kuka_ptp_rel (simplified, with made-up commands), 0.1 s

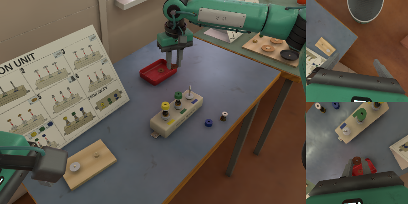R joints 33 96 -29 92 -85 94 -124, 443 -677 135, 1 0 -100, 83 55 1, 27. L joints 115 12 -88 85 -66 99 -104, 537 -41 306, 0 0 -100, 0 100 0, 110. Torso joints 573. Base. Camera 326 34 636, 20 -70 -69, -97 -24 -3

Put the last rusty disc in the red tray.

R: PTP_REL {A1 4.95, A2 -5.03, A3 -0.28, A4 -5.10, A5 -5.45, A6 3.86, A7 -1.69}
R: GRIP(16.9)
L: PTP_REL {A1 0.05, A2 0.03, A3 0.04, A4 -0.04, A5 0.05, A6 0.06, A7 -0.03}
